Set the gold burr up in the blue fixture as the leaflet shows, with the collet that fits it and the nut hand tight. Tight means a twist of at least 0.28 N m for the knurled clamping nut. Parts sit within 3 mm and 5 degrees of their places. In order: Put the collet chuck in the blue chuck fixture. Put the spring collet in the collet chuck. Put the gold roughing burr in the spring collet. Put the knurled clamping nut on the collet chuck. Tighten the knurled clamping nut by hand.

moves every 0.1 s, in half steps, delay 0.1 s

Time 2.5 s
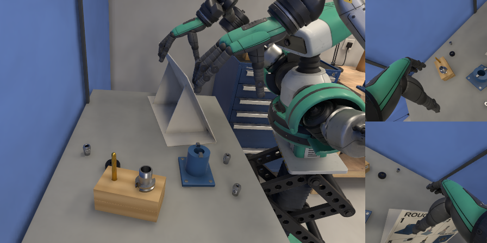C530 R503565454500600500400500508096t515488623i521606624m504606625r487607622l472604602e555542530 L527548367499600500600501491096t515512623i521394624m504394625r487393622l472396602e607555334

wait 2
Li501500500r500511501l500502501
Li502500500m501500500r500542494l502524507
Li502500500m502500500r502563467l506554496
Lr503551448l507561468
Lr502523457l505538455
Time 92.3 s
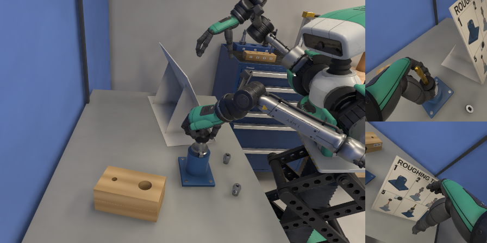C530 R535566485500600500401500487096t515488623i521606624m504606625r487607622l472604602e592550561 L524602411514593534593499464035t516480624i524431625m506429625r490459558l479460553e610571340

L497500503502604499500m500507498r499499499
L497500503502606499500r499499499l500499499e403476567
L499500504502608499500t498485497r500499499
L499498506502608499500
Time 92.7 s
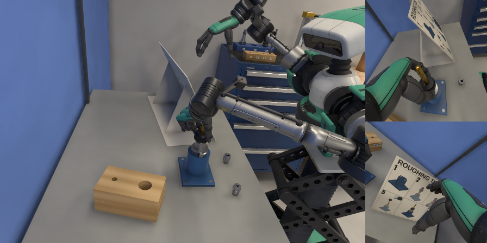C530 R535565485500600500401500487096t515488623i521606624m504606625r487607622l472604602e592550560 L524602410534593515542499409036t516480624i524431626m507428625r490458557l478459551e592566350

L499498504500582498500t498486497i499507498r500499499e427494579
L499498504500538498500
Lt498487497i499506498
Lt498486497
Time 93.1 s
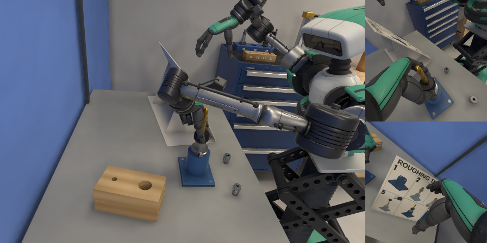C530 R535566485500600500401500487096t515488623i521606624m504606625r487607622l472604602e592550560 L524602410537593495488500401036t516480624i524431625m507428625r490457556l478458551e578565364

Lt499484497i499507498m499509498
Lt499482496i499508498
Lt499487498i499506499m500507498
L498498501500496500500t500496500i500502500m500502500
L498498501498486500500t500501500i500499500m501499500
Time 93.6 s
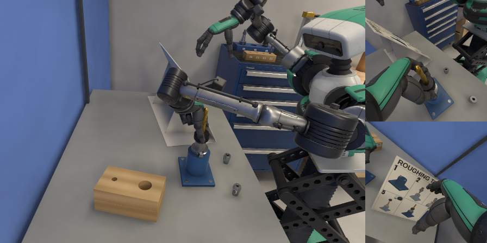C530 R535565485500600500401500487096t515488623i521606624m504606625r487607622l472604602e592550560 L524602410537593495487500401036t515480624i524431625m506428625r490457556l478458551e578565365

L498498500498466500500t500501500i500498500m500498500
L499500498500444500500t500501500i500498500m500498500
Re500500500 L500500494500420502500t500501500i500497500m500497500e573502430
L501498494500402502500t500502500
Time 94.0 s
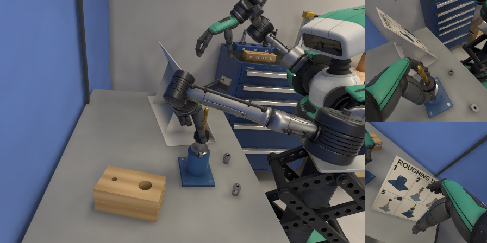C530 R535566485500600500401500487096t515488623i521606624m504606625r487607622l472604602e592550561 L524602411538592504512499401041t515483625i524429625m507427625r490457556l478458551e583566358

L503498495500396502500
L503498495500396502500t500499500i500497500r500501502l500501501
L503498497500398502500r500502506l501502505
L504498499500402502500r500501505l500501503
